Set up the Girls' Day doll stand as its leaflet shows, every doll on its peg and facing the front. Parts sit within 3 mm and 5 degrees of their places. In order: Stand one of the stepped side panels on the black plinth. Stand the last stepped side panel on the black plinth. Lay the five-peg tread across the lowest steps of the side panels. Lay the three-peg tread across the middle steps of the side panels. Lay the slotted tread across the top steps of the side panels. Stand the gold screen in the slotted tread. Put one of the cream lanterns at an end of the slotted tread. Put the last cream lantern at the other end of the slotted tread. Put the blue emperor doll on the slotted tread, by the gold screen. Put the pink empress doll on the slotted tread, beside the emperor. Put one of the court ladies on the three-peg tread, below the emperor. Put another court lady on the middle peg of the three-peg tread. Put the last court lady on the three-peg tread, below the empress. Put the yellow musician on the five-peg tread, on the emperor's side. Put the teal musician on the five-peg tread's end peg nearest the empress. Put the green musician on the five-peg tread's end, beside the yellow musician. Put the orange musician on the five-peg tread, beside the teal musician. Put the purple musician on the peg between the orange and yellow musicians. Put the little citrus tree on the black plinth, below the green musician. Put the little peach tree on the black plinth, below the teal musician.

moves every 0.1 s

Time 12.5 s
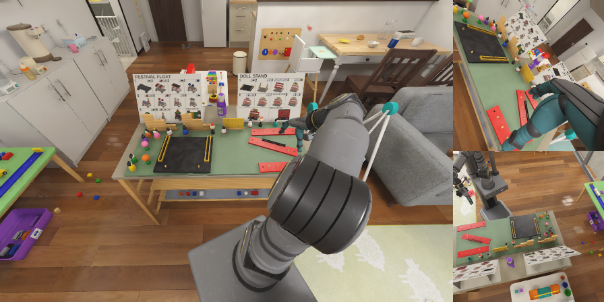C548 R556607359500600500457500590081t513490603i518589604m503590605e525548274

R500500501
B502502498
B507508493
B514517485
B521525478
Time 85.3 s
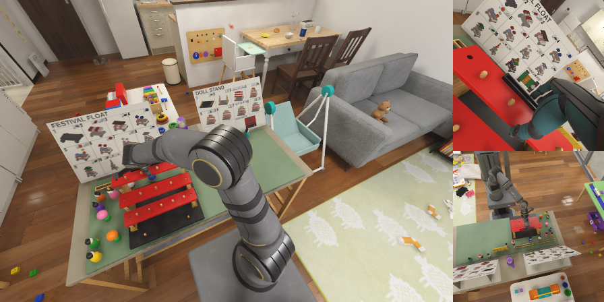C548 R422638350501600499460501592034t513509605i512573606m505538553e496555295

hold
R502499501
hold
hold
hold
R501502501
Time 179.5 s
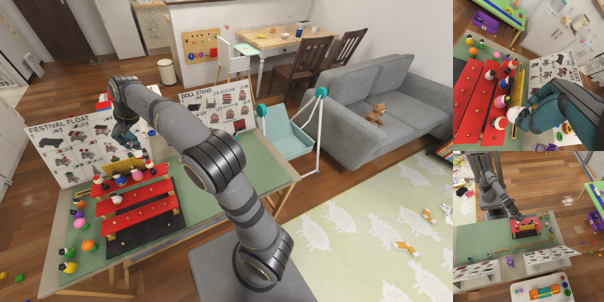C548 R419602351522598498403522510010t513523605i513553606m505538554e492554299

R492499484500477500500e492505502
R492501484500477500500
R491502484500477500500
R491505484499477500500
R492507485500477500500
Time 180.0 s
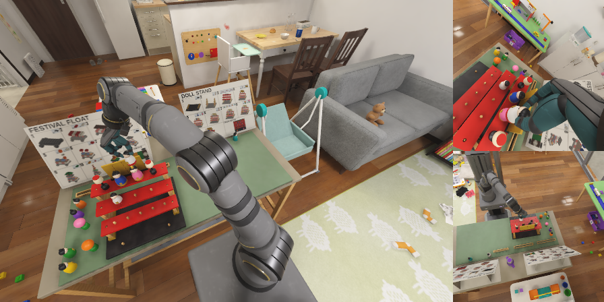C548 R415602345521598505405522478010t513523605i513553606m505538554e488557301

R492511484500477500500
R492514484500477500500
R491520484499478500500
R491526485499478500500
R492536486500479500500
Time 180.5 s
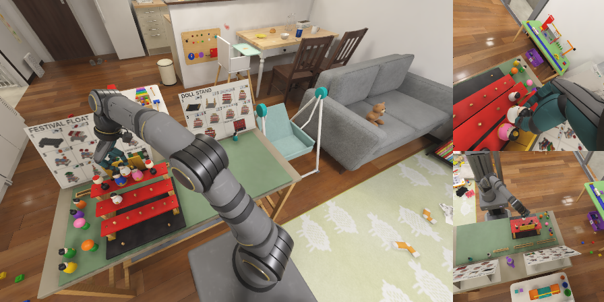C548 R410610337518598512420522443010t513523605i513553606m505538554e484560303

R493545487500480500500
R495548490500485500500
R498546494500490500500
R500538497
R501530499
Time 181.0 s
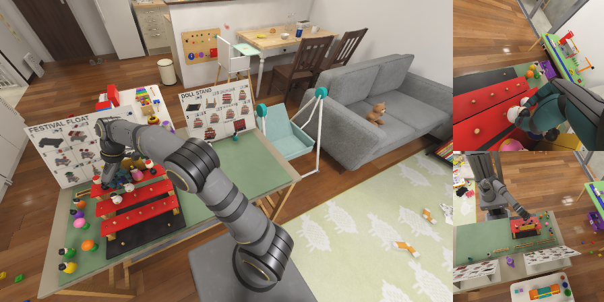C548 R408630333515598516435522428010t513523605i513553606m505538554e480565305

R501518500
hold
hold
hold
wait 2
R501502500500499500500
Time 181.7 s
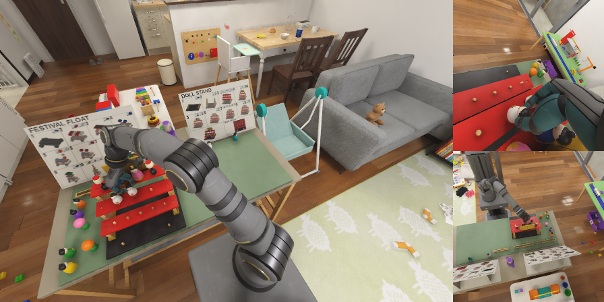C548 R408635333515598516435522428010t513523605i513553606m505538554e480566305

R501504499499499500500
R501507499
R501508500
R501508501500499500500
R501507501
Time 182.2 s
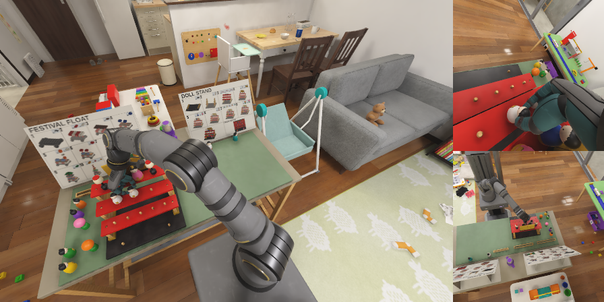C548 R408639332515598516436522427010t513523605i513553606m505538554e479566306

hold
R501502500
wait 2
R501499501t500506499i501494499
R501498501t500502500i500498500
Rt500499500i500501500
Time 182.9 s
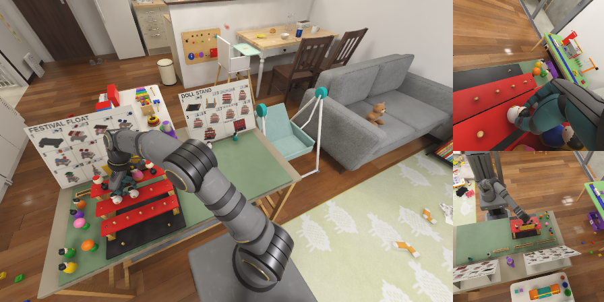C548 R408639332515598516436522426010t512522605i513553606m505538554e479567306

R500497500t500499500
R499489499t500498500i500502500
R499479498t500498500i500502500
R501469500500501500500t500495500i500506500m500500501
R504464504499502500500t501500500i500502499m500498503
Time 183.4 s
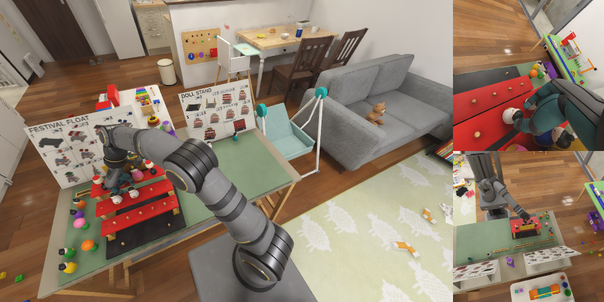C548 R407635332515598516436522426014t512520605i513556606m505538554e480565305

R511462514498506501500t500496500i500505499m500498504
R518463525497510503500t500498500m500500505
R528468537497515504500t500498500m500501505e519487504
R534475546496519505500m500501504
R538484551496521505500
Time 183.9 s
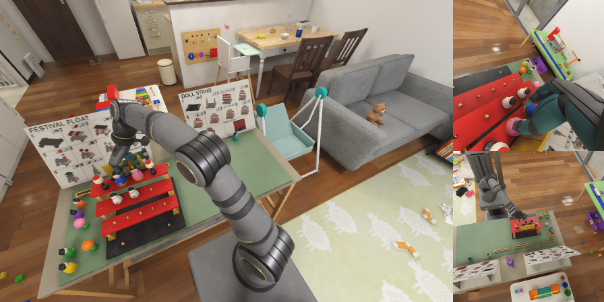C548 R416618343513599509423516438020t512517605i513562605m505537561e487561307

R540490553496522506500
R540496553497522506500m500500501
R540501552497522507500
R539505552498522507500
R540508552498522507500
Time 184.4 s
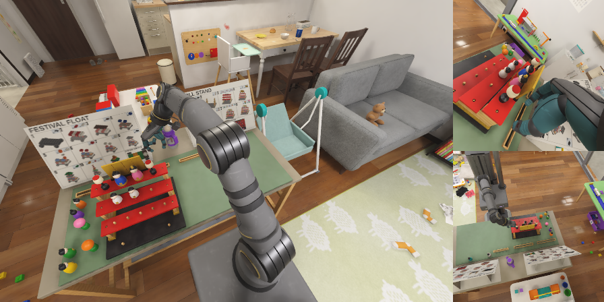C548 R433617366505600501406505467020t512517605i513562605m505537562e496559312

R540511552499522507500
R540514552499522507500
R539517551500521507500
R539520551500521507500
R538524550501521507500e510514519
